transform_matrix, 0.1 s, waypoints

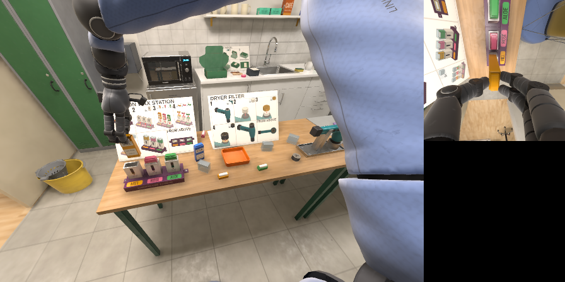R 597 248 247, -7 21 -97, -100 -1 7, 17, tips 0 -20 176, 15 18 178, -15 19 178. Base. Head -8 39. Camera 141 -13 559, 77 -11 -63, -15 -99 0
matrix: -0.007 -0.997 -0.072 0.597 -0.977 -0.009 0.215 0.248 -0.215 0.071 -0.974 0.247; gripper: 0.017; thumb: 0.000 -0.020 0.176; index: 0.015 0.018 0.178; middle: -0.015 0.019 0.178
base: 0.000 0.000 0.000
head: -0.146 0.678

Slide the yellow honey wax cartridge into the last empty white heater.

matrix: 0.045 -0.996 -0.083 0.590 -0.973 -0.062 0.221 0.271 -0.225 0.071 -0.972 0.222; gripper: 0.003; thumb: 0.000 -0.007 0.171; index: 0.015 0.007 0.174; middle: -0.015 0.010 0.175
base: 0.000 0.000 0.001
head: -0.139 0.678
